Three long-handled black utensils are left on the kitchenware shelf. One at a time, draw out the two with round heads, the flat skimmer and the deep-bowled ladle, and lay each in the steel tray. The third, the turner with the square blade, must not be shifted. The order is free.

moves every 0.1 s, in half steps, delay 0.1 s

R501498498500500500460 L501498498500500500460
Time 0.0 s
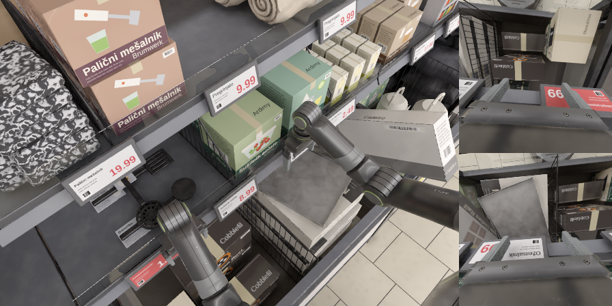C554 R544739412500600500424500435110e595710365 L454739336500600500424500435110e492710278

R503498495499500502460 L505498495503498497460
R502496491498500507460 L508496492509496496460
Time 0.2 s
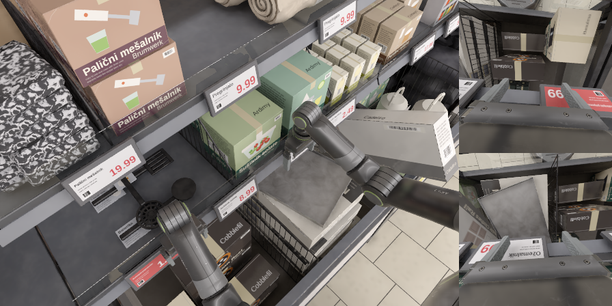C554 R544739412500600500424500435110e595709365 L454739336501600500424500435110e492710278

R504494484497502513460 L516492488518494489500
R504492476495504522460 L522486482524490482460
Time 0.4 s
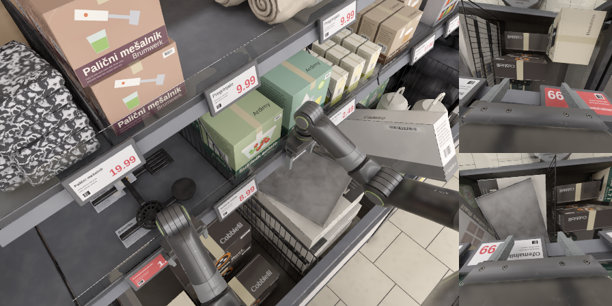C554 R543738411496600499424496435085e596710365 L455739335503600505425505434100e492711276

R503490472490504527473 L524480482529484474460
R499488471488504528500 L521476484530480470471
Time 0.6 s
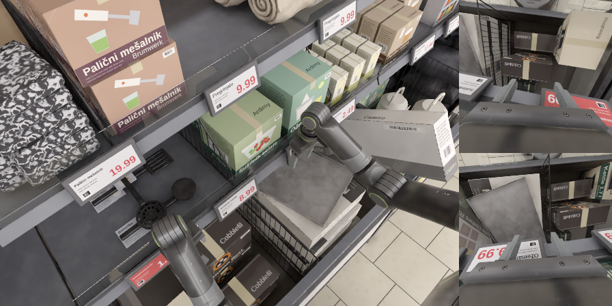C554 R544738408487599497424488437056e599713365 L458737333511598515430518431071e490713271

R498488474486506528500 L518472491527478468500
R496488474485506529500 L514468497525476467500
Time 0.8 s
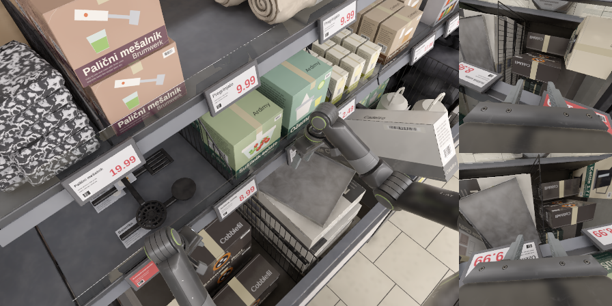C554 R543736405476597493424477439050e604715365 L460734332520594527438534429049e487714264

R494486475484506527500 L511466501520472464500
R492486475484508527500 L507464504518470465500
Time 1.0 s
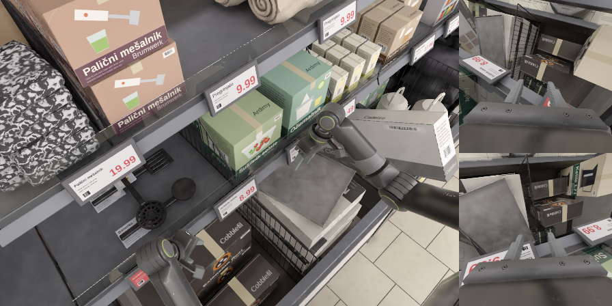C554 R543735403466593488426465442050e609717365 L461731332529588537451547427049e484714258

R492484477484508527500 L502464508514470466500
R492482477482508525500 L496464509510468465500
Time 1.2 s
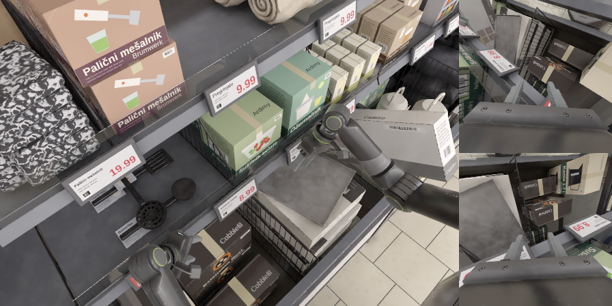C554 R541734400456588484428455447050e613718365 L461727332535581546467557425049e482714254

R490482478481510523500 L491466515506466466500
R488482476481512523500 L488468517502464468500
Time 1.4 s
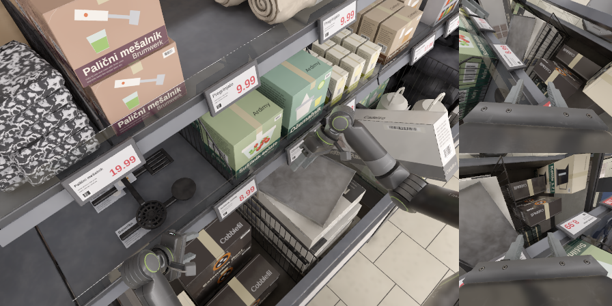C554 R540732398448583479431445453050e617720365 L460723334540575553485562423049e480712252

R486478477478514520500 L484468518499462469500
R486476477477514516500 L482468519497462470500
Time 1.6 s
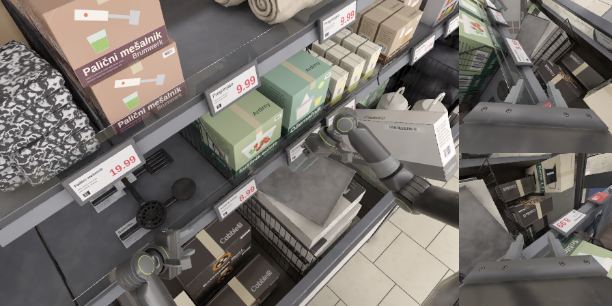C554 R539730395440576476434436461050e620721364 L458720336541570559503563423049e478711251

R485474475476516512500 L480470519495460470500
R483474473475518508500 L478472518491460473500
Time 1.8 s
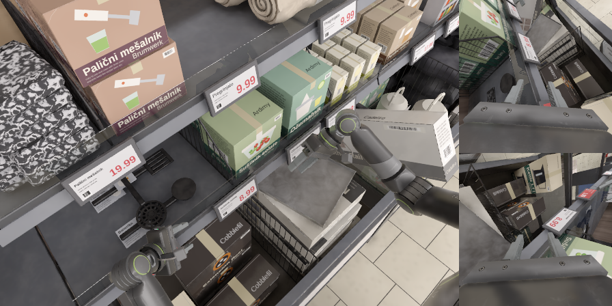C554 R537727393434570473436429471050e621722364 L456717339540566563522560423049e477710251

R483472473476520504500 L476472518491460473500
R483472475477520500500 L474472521491460473500
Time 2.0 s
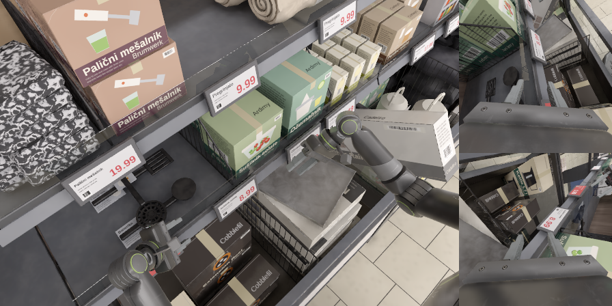C554 R535724390430566471436425482050e621723363 L453714341536565567540554426049e476708251

R483472475478520495500 L472474521492460475500
R483472473477520491500 L472476521492458475500
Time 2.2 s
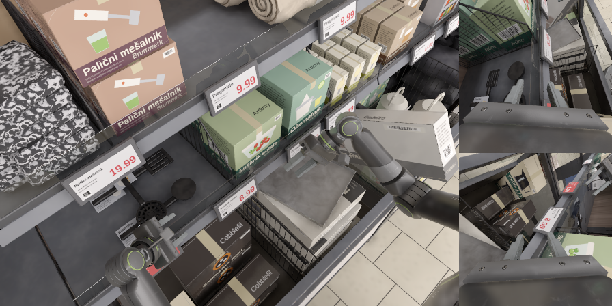C554 R533721387429564471435425494050e620723362 L450711343532564570556546432049e475706253

R483472473477520491500 L472478521492458475500
R483472475477520491500 L471482524494456477500
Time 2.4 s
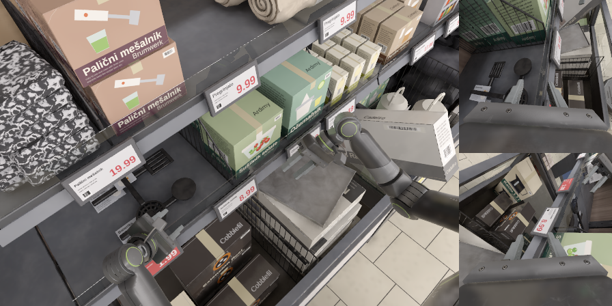C554 R530718385429564471432427506050e618723361 L447708346527563573571538441049e475705254

R483474475477520489500 L469484524497456478500
R483472475477520491500 L468488522499456478500
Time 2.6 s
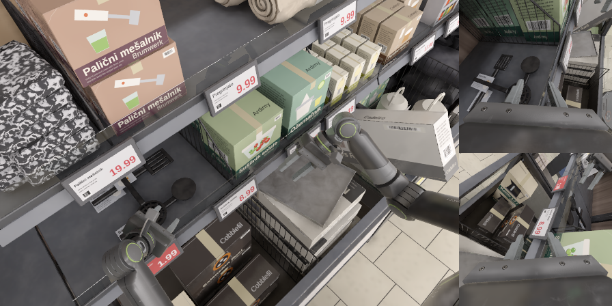C554 R528716382429564471430431518050e615723361 L443707349520563575583530453049e474704256

R483472473477520491500 L467492523501456479500
R485474473477520491500 L467498523503456481500
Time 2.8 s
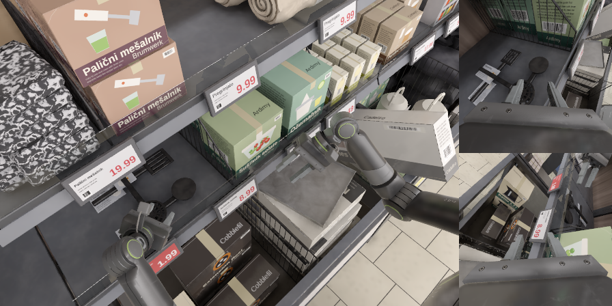C554 R526713379429564471430435529050e612722360 L439706352513562577592522467049e474703257

R485472473477520491500 L468504520506456482500
R485472475477520491500 L468512520508456483500
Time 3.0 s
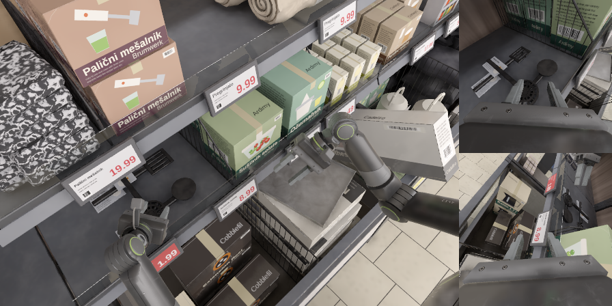C554 R524710377429564471431441541050e609722359 L435706354504560580598515484049e475703258

R483472475476520494500 L465520523511456485500
R483472475476520494500 L461526526511456485500
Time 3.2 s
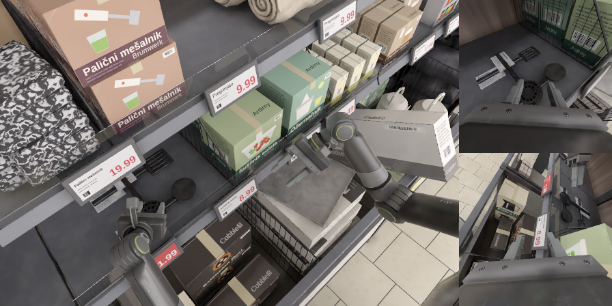C554 R522707374428563471432447551050e605722358 L431708357494558582600509501049e477705259

R486474477478518493500 L454526532509456487500
R489478480480516495500 L447522542505456488500
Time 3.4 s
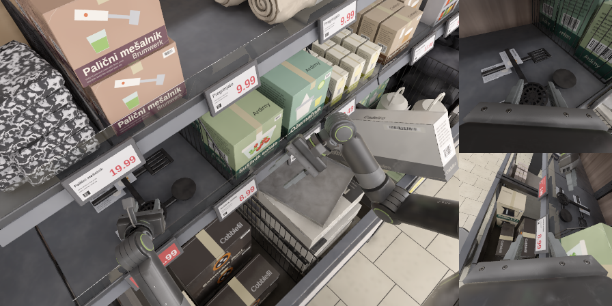C554 R520704371428562471435454561050e603721357 L426711360484555582598503518049e479706261

R492484485487512497500 L445516545500460494500
R496488491492508500500 L449508544498464499500
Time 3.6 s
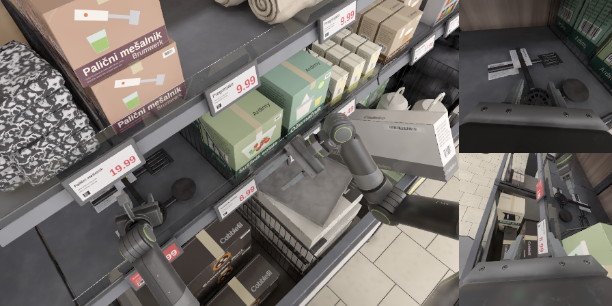C554 R518702369427562470438459567050e600721356 L419714365473555579594498534049e480705266

R500492494494504500500 L463508534496474501500
L481510521494484501500
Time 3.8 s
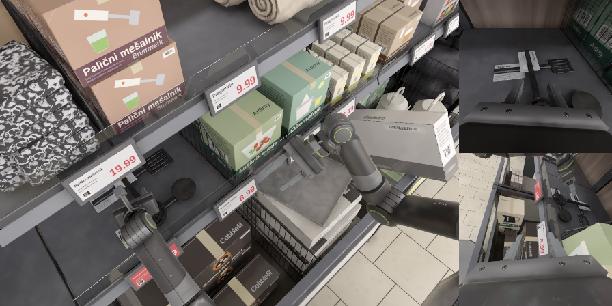C554 R517701369426561471440461570050e599720356 L414715370464556575589498545049e481701273

L492508508
hold
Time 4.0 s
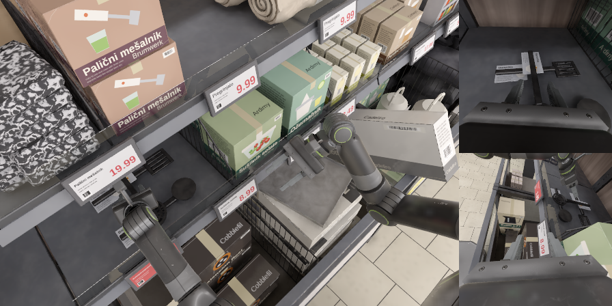C554 R518701369427561470440462571050e599720356 L412717373460557572587499549049e482698277

hold
hold
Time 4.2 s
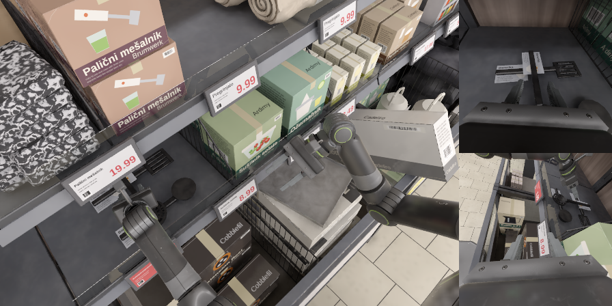C554 R518701368427561470440462570050e599720356 L411717373460557571587499549049e482697278

hold
hold
L506496499
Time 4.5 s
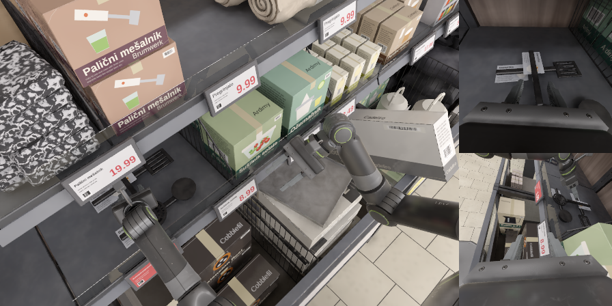C554 R518701368427561470440462570050e599720356 L411717372460557571587500549049e482697278

R504498499 L508494498
L509496496500498500500
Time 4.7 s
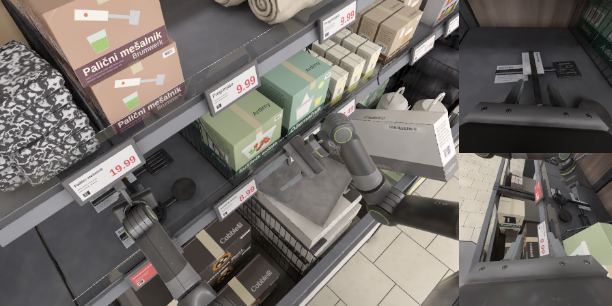C554 R518701369427561470440462570050e599720356 L412717373460557571587500549049e482697278

hold
R503498497
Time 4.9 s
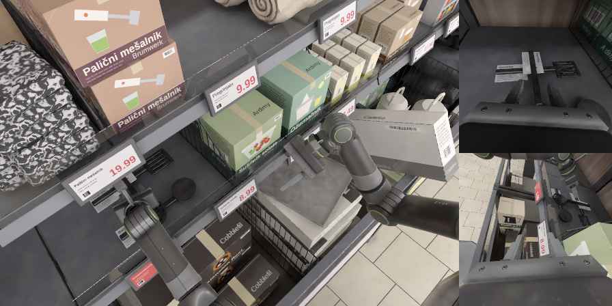C554 R518701369427561470440462570050e599720356 L412717372459557571587500550049e482698278

hold
R504498499
L502510501
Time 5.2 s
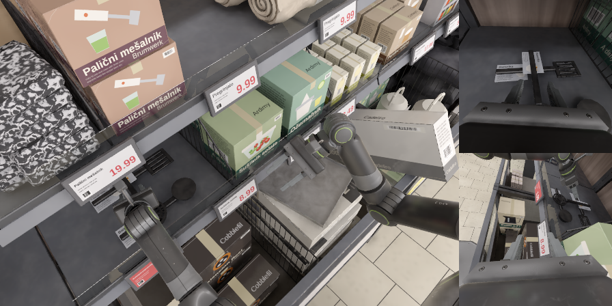C554 R518701368427561470440462570050e599720356 L412717372459557571587500550049e482698278

L502530508
L500540510
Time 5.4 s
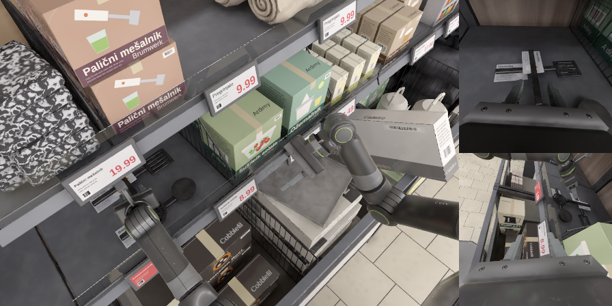C554 R518701368427561470440462570050e599720356 L412719373459557571587499550049e482698278

L501536506500500502500
L502528501
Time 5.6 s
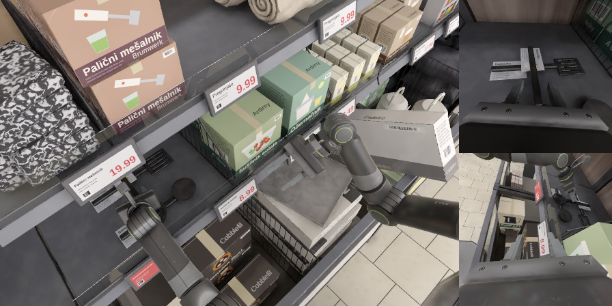C554 R518701369427561470440462570050e599720356 L411724375459557571587500550049e483697280

L503524497
L505512497
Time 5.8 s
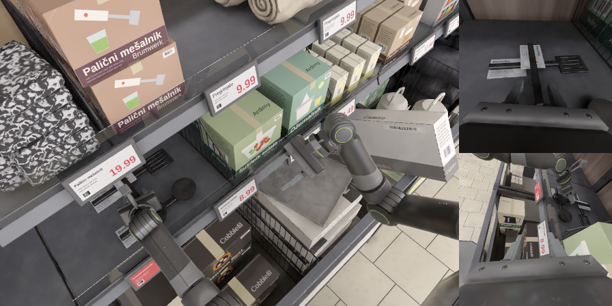C554 R518701369427561470440462570050e599720356 L411727375459557571587500550049e483697280

hold
L505498497
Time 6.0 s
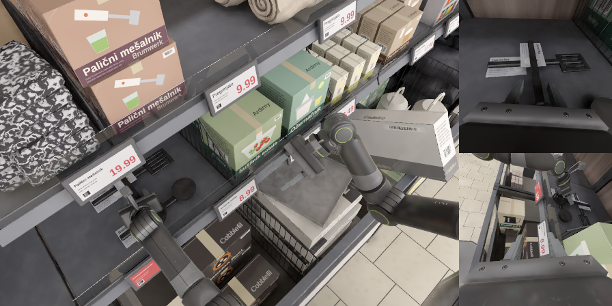C554 R518701368427561470440462570050e599720356 L411728375459557571587500550049e484697280

hold
hold
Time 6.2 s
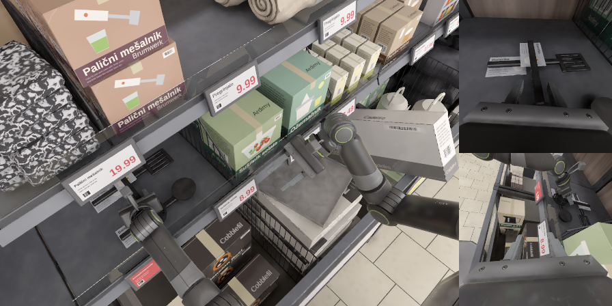C554 R518701368427561470440462570050e599720356 L411728375459557571587500550049e484697280

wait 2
L505494495
hold
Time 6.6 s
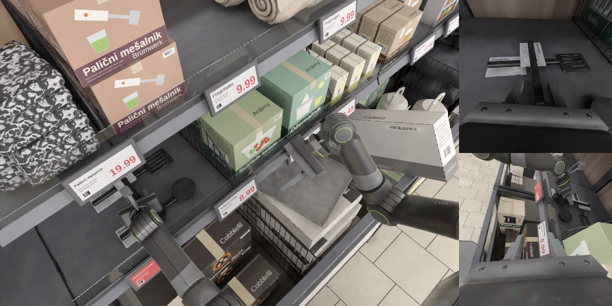C554 R518701369427561470440462570050e599720356 L411728375459557571587500550049e484697280

hold
L505498497500500500460
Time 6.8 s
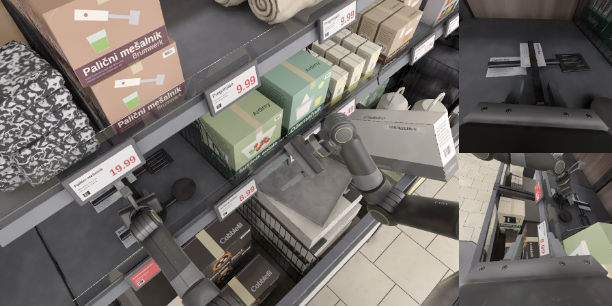C554 R518701368427561470440462570050e599720356 L411728375459557571587500550049e484697280

L505498497500500500460
L505496497500500500460
hold
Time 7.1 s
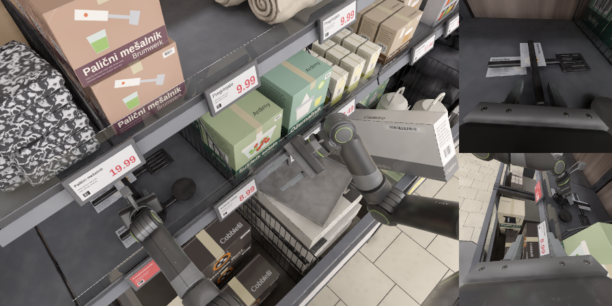C554 R518701369427561470440462570050e599720356 L411728375459557571587500550047e484697280

L503496497500500500460
L503498497
